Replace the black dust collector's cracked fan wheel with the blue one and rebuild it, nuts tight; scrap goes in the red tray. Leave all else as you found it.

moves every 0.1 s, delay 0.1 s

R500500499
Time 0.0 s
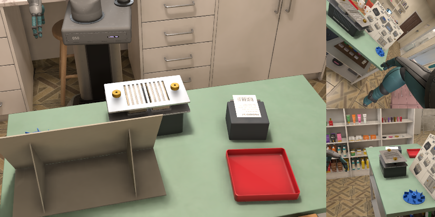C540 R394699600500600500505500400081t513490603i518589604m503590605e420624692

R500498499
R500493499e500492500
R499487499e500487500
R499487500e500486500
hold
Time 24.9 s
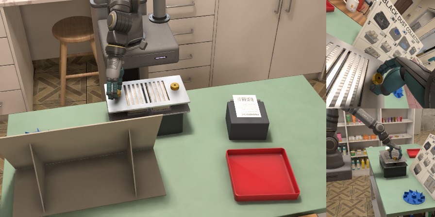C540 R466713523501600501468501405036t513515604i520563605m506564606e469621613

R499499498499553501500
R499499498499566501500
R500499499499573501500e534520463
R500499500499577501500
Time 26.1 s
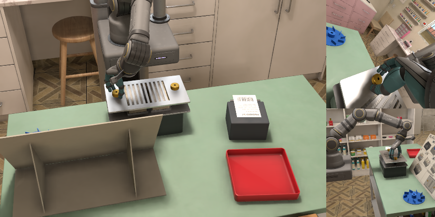C540 R466712522499600499445500583036t513515604i520563605m506564606e486645579

hold
R500500500500503499500
hold
hold
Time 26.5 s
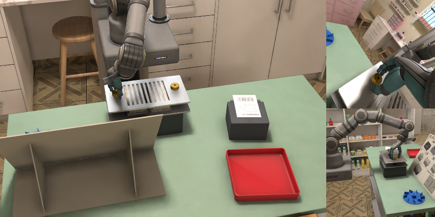C540 R466713523499600500455500589036t513515604i520563605m506564606e484648576

R499500500500499499500t500502500i500498500m500497500
R499500500500498499500t500508500i500492500m500491500
R499500500500497500500t500504500i500496500m500496500
R500500500500496500500t500507499i500497499m500497498
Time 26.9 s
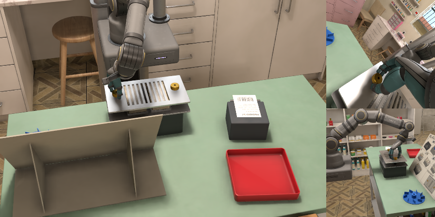C540 R466713523500600500455500589027t513519604i520559605m506559606e484648576

R500500500500489500500t501514496i499495498m499494497
R500499500500478500500t501516496i499493498m499493497
R500499500500460500500t501514496
R499499500500443500500t500514496i499493499m500492498
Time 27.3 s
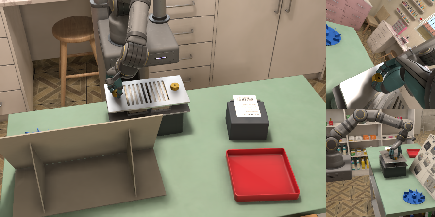C540 R466713522500600500442500581022t514523604i519557604m505558604e485646578

R499499500500431500500t500515496i499492499
R499499500500425500500t500518494i499491498m500491497
R499499500500422501500t501521493m500490497
R500499500500422501500
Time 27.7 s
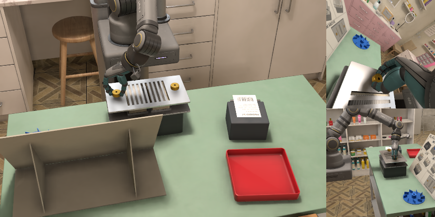C540 R466713522501600500402501522021t513522604i519555605m505556605e487636589

R500499500500422501500m500491497
R499499500500423500500t501522492
R499499500500427500500
R499500500500432500500
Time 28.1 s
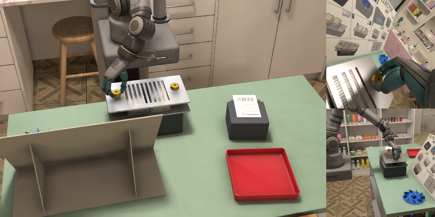C540 R466713523500600500414500449021t513522604i519555605m505556605e480625604

R499500500500441500500
R499499499500452500500
R498499499499462500500
R498499498499468500500e482499502
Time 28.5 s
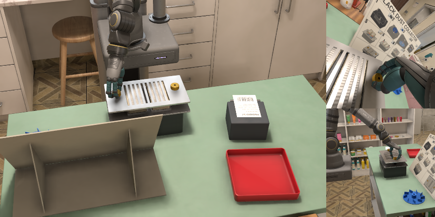C540 R467713523500600501466501406020t514523604i519556605m504557605e471621612

R498500498499470500500
R498500498500469500500
R498500498500466500500t499520493i499491497
R499499498500464499500e476504492
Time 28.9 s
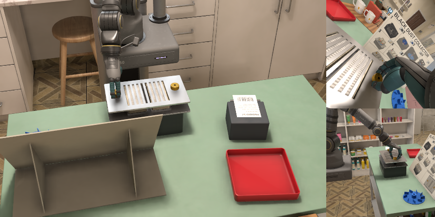C540 R466713523499600501504501400020t514524604i520556605m505557605e466621613

R499499497499462499500
R499499497499456498500
R499499497499445498500
R499499497500434498500
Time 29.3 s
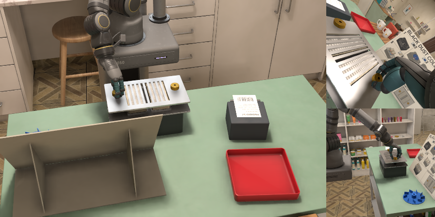C540 R466713523499600501546501411021t514523604i520556604m505556605e459622610

R499499497500426499500
R499499498500423499500
R499499498500422499500t498522492i499492498m501492497
R499499498501422500500
